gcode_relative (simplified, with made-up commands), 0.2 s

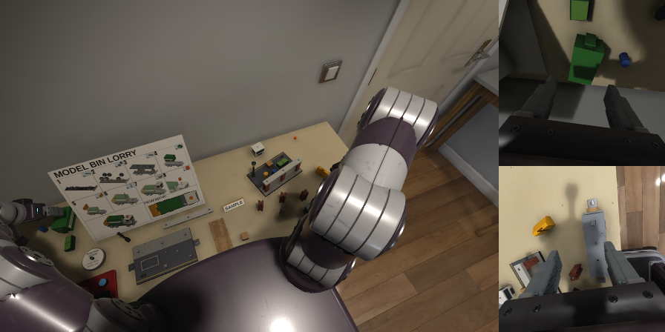R 257 -468 158, 16 -23 -96, -99 -2 -16, 64. L 555 504 111, 37 -7 -93, 14 99 -2, 70. Base. Camera 7 -24 885, 51 -21 -84, -38 -93 0

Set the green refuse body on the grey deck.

T1 G91 G1 X0.7 Y-0.2 Z1.9 A-0.3 B-0.2 C0.0 S63.8
T2 G91 G1 X11.8 Y-0.8 Z-13.3 A-0.1 B-0.2 C-1.4 S70.0
